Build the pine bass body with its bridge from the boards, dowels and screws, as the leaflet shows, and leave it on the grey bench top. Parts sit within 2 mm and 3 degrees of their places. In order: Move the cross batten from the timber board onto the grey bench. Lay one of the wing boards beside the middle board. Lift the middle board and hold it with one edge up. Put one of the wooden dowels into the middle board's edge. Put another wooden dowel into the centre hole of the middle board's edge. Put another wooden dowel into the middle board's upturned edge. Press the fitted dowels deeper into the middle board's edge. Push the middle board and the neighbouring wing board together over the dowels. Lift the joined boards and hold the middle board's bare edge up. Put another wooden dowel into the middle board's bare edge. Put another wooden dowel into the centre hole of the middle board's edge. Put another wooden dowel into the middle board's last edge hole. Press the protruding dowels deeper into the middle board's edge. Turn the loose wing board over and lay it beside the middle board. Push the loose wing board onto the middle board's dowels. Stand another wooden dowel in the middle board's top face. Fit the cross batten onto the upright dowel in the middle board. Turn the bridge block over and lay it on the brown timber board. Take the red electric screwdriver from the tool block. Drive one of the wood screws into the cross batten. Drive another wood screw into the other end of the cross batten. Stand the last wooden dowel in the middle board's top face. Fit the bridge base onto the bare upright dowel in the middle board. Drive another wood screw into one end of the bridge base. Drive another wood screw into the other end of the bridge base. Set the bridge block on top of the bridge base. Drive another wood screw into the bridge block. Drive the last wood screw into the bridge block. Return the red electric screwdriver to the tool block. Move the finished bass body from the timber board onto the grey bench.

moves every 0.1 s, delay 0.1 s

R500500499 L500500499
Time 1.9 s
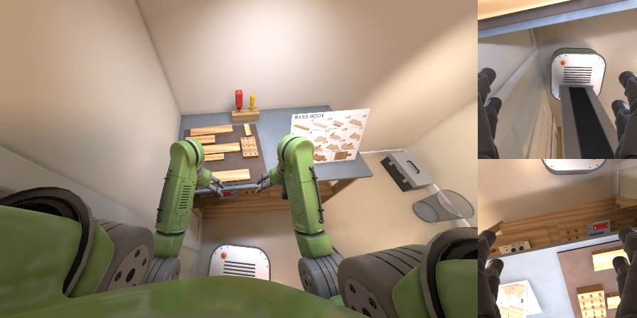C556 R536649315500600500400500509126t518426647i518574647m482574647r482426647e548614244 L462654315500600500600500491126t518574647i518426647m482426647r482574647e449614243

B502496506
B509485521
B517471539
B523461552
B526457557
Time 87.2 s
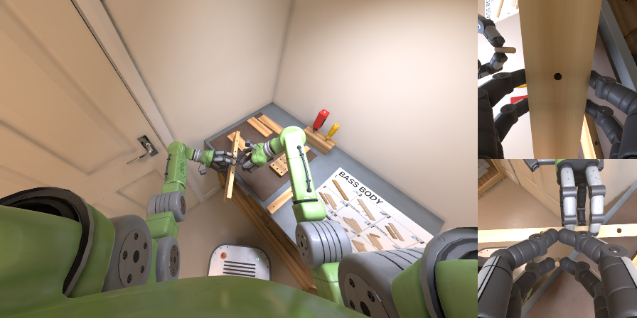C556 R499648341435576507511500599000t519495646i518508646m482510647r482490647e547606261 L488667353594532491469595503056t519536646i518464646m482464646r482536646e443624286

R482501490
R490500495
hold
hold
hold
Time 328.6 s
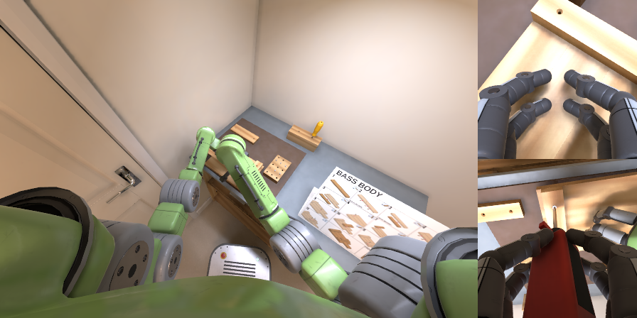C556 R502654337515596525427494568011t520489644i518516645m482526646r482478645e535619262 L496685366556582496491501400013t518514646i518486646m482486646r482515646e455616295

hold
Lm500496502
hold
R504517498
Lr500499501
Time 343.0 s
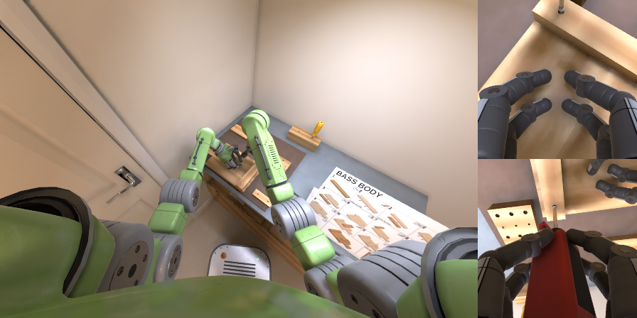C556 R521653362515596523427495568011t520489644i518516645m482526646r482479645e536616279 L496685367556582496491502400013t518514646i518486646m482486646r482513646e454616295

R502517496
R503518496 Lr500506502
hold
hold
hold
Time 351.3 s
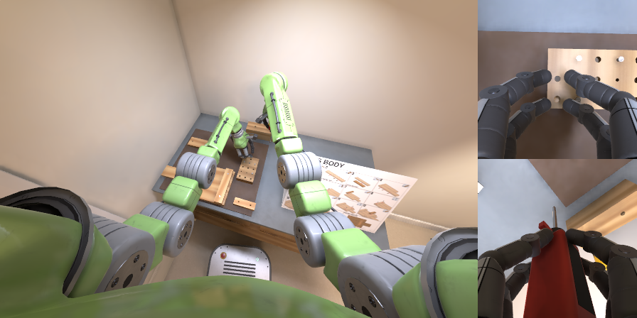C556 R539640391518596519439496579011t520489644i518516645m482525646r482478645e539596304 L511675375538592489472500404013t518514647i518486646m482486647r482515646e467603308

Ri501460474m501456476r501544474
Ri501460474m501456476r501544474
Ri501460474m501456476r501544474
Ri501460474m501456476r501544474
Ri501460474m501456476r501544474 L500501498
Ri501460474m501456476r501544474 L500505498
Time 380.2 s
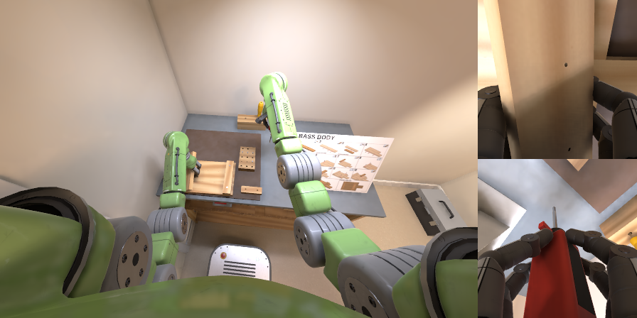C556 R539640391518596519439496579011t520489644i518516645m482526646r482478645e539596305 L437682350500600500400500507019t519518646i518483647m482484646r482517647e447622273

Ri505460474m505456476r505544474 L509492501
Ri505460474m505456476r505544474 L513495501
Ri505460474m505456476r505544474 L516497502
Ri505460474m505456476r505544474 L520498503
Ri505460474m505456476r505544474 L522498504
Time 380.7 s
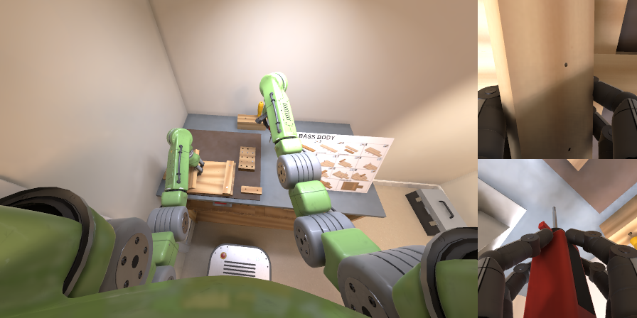C556 R539640391518596519439496579011t520489644i518516645m482526646r482478645e539596305 L442679351500600500400500507019t519518646i518483647m482484646r482517647e449621274

Ri505460474m505456476r505544474 L523499504500500499500
Ri505460474m505456476r505544474 L523500504
Ri505460474m505456476r505544474 L521500503
Ri505460474m505456476r505544474 L518501502
Ri505460474m505456476r505544474 L514501501
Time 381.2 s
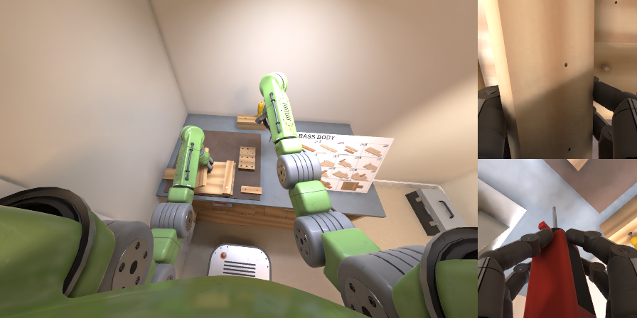C556 R539640391518596519439496579011t520489644i518516645m482526646r482478645e539596304 L454679353500600500400500507019t519518646i518483647m482484646r482517647e451620276

Ri505460474m505456476r505544474 L509501500
Ri505460474m505456476r505544474 L505500499
Ri505460474m505456476r505544474
Ri505460474m505456476r505544474
Ri505460474m505456476r505544474
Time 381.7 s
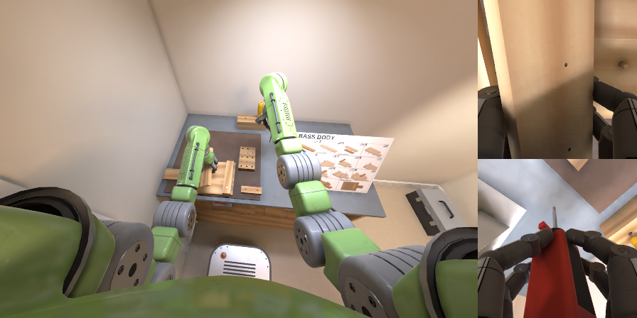C556 R539640391518596519439496579011t520489644i518516645m482526646r482478645e539596304 L458680354501600500400501507019t519518646i518483647m482484646r482517647e452620277

Ri505460474m505456476r505544474
Ri505460474m505456476r505544474 L500501498
Ri505460474m505456476r505544474 L500503498
Ri505460474m505456476r505544474 L500506499
Ri505460474m505456476r505544474 L500508499
Ri505460474m505456476r505544474 L500509499
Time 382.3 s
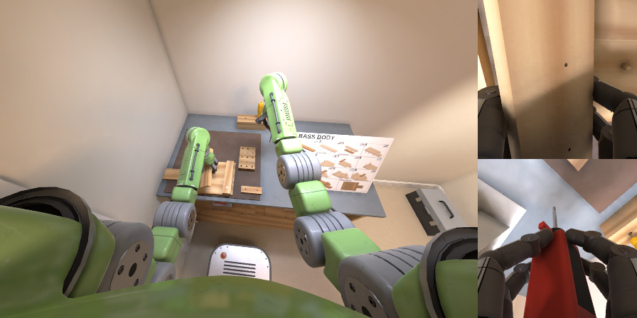C556 R539640391518596519439496579011t520489644i518516645m482526646r482478645e539596304 L458682354501600500400501507019t519518646i518483647m482484646r482517647e452620277

Ri505460474m505456476r505544474 L500509498
Ri505460474m505456476r505544474 L500507499
Ri505460474m505456476r505544474 L500505499
Ri505460474m505456476r505544474 L501502499
Ri505460474m505456476r505544474
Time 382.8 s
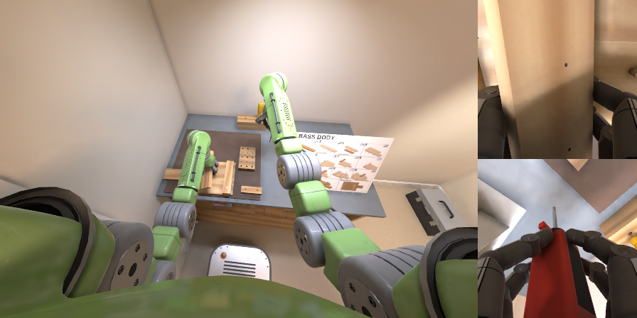C556 R539640391518596519439496579011t520489644i518516645m482526646r482478645e539596304 L458686354501600500400501507019t519518646i518483647m482484646r482517647e452622277

Ri505460474m505456476r505544474
Ri505460474m505456476r505544474
Ri505460474m505456476r505544474 L500499499
Ri505460474m505456476r505544474
Ri505460474m505456476r505544474 Lt500501500
Ri505460474m505456476r505544474 Li500499500m500499500r500501500
Ri505460474m505456476r505544474 Lt500502500i500497500m500497500r500503500
Ri505460474m505456476r505544474 Lt500502500i500497500m500496500r500504500
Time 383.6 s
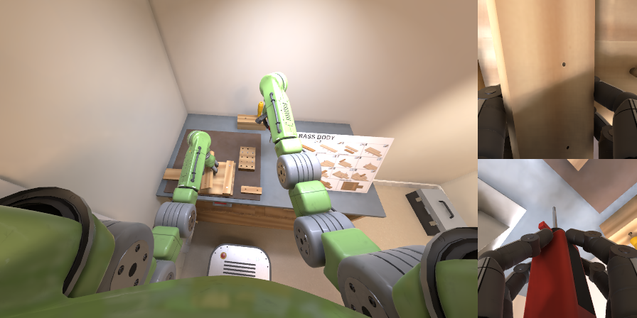C556 R539640391518596519439496579011t520489644i518516645m482526646r482478645e539596304 L458687354501600500400501507021t519519647i518482647m482484646r482518647e452622277

Ri505460474m505456476r505544474 Lt500505500i500494500m500494500r500506500
Ri505460474m505456476r505544474 Lt500511500i500488500m500489500r500510500
Ri505460474m505456476r505544474 Lt500517499i500482499m500485500r500514500
Ri505460474m505456476r505544474 Lt500518499i500482499m500481500r500518499
Ri505460474m505456476r505544474 Lt500516500i500483500m500481500r500519500
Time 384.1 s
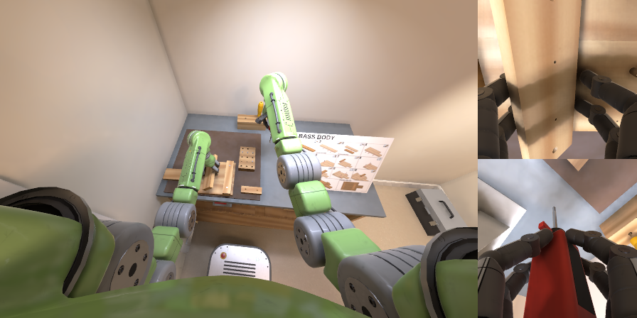C556 R539640391518596519439496579011t520489644i518516645m482526646r482478645e539596304 L458687354501600500400501507052t519534646i518467646m482470646r482531647e452622277

Ri505460474m505456476r505544473 Lt500515500i500484500m500481500r500519500
Ri505460474m505456476r505544473 Lt500516500i500481500m500482500r500518500
Ri505460474m505456476r505544474 Li500482499m500487500r500513500
Ri505460474m506456476r505544474 Lt500506500i500486499
Ri505460474m506456476r505544474 L500499498i500496500
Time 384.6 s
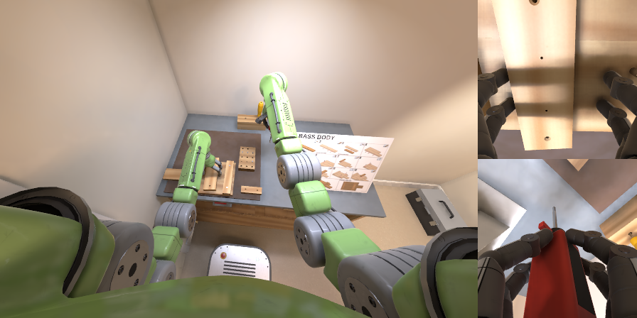C556 R539640391518596519439496579011t520489644i518516645m482526646r482478645e539596304 L458687354501600500400501507101t519557646i518440646m482444647r482556647e452622277

Ri505460474m506456476r505544473 Li500503501
Ri505460474m506456476r505544473
Ri505460474m506456476r505544474 Li500504500
Ri505460474m506456476r505544474
Ri505460474m506456476r505544474
Ri505460474m506456476r505544473 L501499499
Ri505460474m506456476r505544473
Ri505460474m506456476r505544474
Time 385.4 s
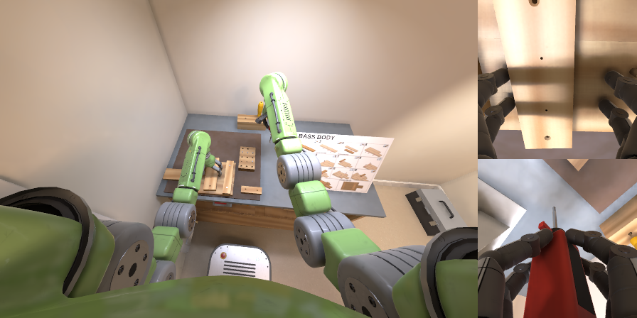C556 R539640391518596519439496579011t520489644i518516645m482526646r482478645e539596304 L458687354501600500400501507100t519558646i518442646m482443647r482558647e452622277

Ri505460474m506456476r505544474
Ri505460474m506456476r505544474
Ri505460474m506456476r505544473 L501499498
Ri505460474m506456476r505544473
Ri505460474m506456476r505544473 L501499499
Ri505460474m506456476r505544474
Ri505460474m506456476r505544474
Ri505460474m506456476r505544473
Ri505460474m506456476r505544473
Ri505460474m506456476r505544473 L501499498
Ri505460474m506456476r505544474
Ri505460474m506456476r505544474 L501499499
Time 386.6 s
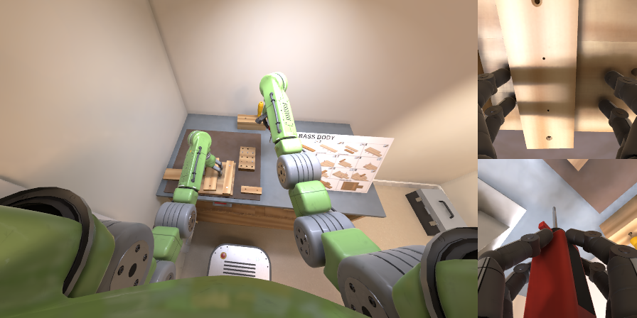C556 R539640391518596519439496579011t520489644i518516645m482526646r482478645e539596304 L459687354501600500400501507100t519558646i518442646m482443647r482558647e453622277

Ri505460474m506456476r505544473
Ri505460474m506456476r505544473
Ri505460474m506456476r505544473
Ri505460474m506456476r505544474 L501499498
Ri505460474m506456476r505544474
Ri505460474m506456476r505544473
Ri505460474m506456476r505544473 L501498499
Ri505460474m506456476r505544473
Ri505460474m506456476r505544473
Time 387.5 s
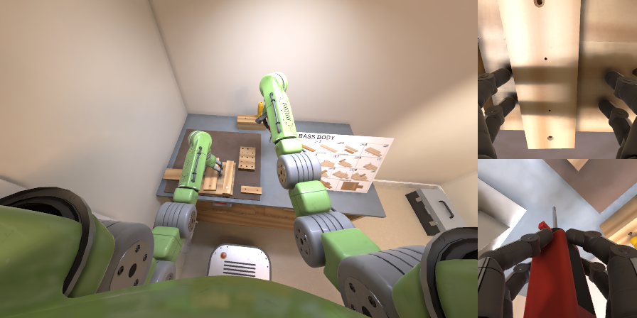C556 R539640391518596519439496579011t520489644i518516645m482526646r482478645e539596305 L459686354501600500400501507100t519558646i518442646m482443647r482558647e453622277

Ri505460474m506456476r505544473
Ri505460474m506456476r505544473
Ri505460474m506456476r505544473
Ri505460474m506456476r505544473
Ri505460474m506456476r505544473 Lt500499500i500502500m500501500r500499500
Ri505460474m506456476r505544473 L502500497500499501500t500493500i500508500m500507500r500494500
Ri505460474m506456476r505544473 L504500496500498501500t500489500i500511500m500510500r500489500
Ri505460474m506456476r506544473 L505500495501497500500t500497501i500506501m500505501r500495501
Ri505460474m506456476r506544473 L505499494501497500500t500504500i500501500m500501500r500501500
Ri505460474m506456476r506544473 L504500494500497500500t500501500i500502500m500503500r500498500
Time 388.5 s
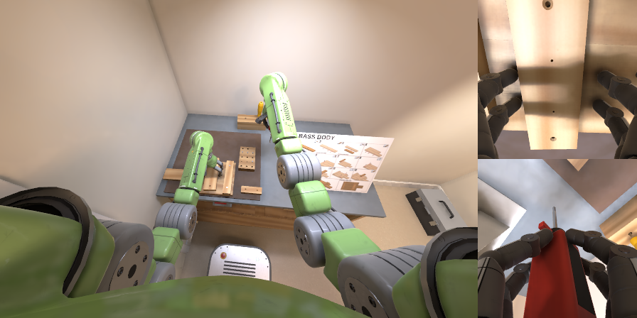C556 R539640391518596519439496579011t520489644i518516645m482526646r482478645e539596304 L460686353500600500400500505083t519550647i518451647m482450647r482550647e453622276

Ri505460474m506456476r506544473 L503500495r500498499
Ri505460474m506456476r506544473 L502500497500499500500t500494500r500497499
Ri505460474m506456476r506544473 Lt500497500i500503500m500502500r500499500
Ri506460474m506456476r506544473 Lt500492500i500511500m500510500r500490500
Ri506460474m506456476r506544473 Lt500498500i500501500m500500499r500498500
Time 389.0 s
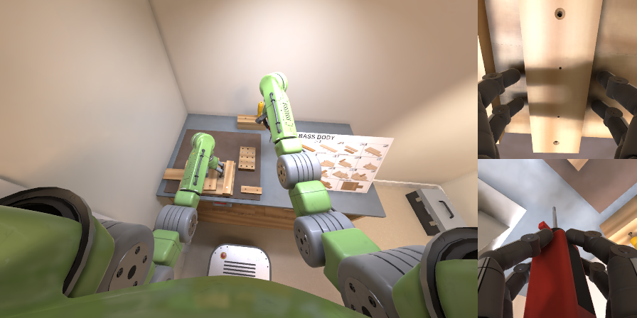C556 R539640391518596519439496579011t520489644i518516645m482526646r482478645e539596305 L462687352500600500400500502080t519549647i518453647m482453647r482549647e453622274

Ri506460474m506456476r506544473 Lt500496500i500507500m500507500r500492500
Ri506460474m506456476r506544473 Lt500500499i500503500m500503500r500498500
Ri506460474m506456476r506544473 Lt500494500i500509500m500509500r500492500
Ri506460474m506456476r506544473 Lt500489500i500505500m500505500r500495500
Ri506460474m506456476r506544473 Lt500489500i500501500m500505500r500495500
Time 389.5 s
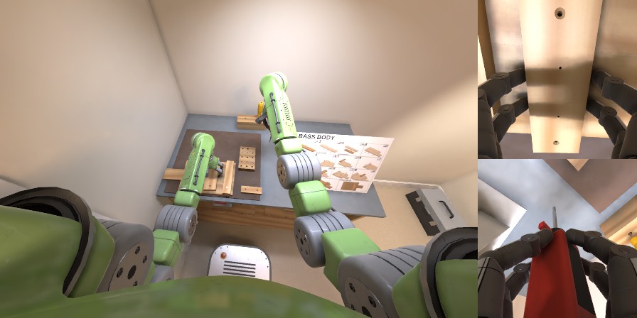C556 R539640391518596519439496579011t520489644i518516645m482526646r482478645e539596305 L462687352500600500400500502067t519544646i518461647m482461647r482541647e453622274

Ri506460474m506456476r506544473 Lt500496500i500509499m500509499r500491499
Ri506460474m506456476r506544473 Lt500484496i500530492m500529492r500471493
Ri506460474m506456476r506544473 Lt500471491i500547481m500546481r500456483
Ri506460474m506456476r506544473 Lt500466489i500549478m500549478r500451479
Ri506460474m506456476r506544473 Li500548479m500547479r500451479
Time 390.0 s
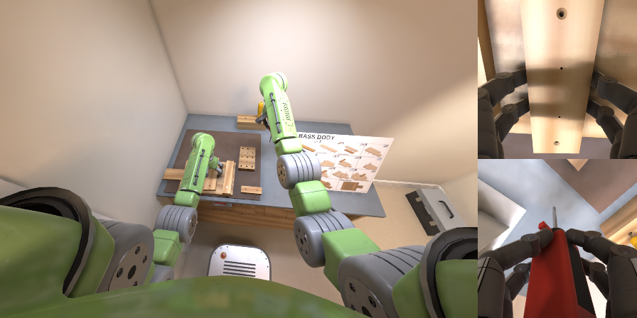C556 R539640391518596519439496579011t520489644i518516645m482526646r482478645e539596304 L462687352500600500400500502057t519538646i518465646m482465646r482538647e453622274

Ri506460474m506456476r506544473 Lm500547480
Ri506460474m506456476r506544473
Ri506460474m506456476r506544473
Ri506460474m506456476r506544473
Ri506460474m506456476r506544473 L500497498
Ri506460474m506456476r506544473 L500496498
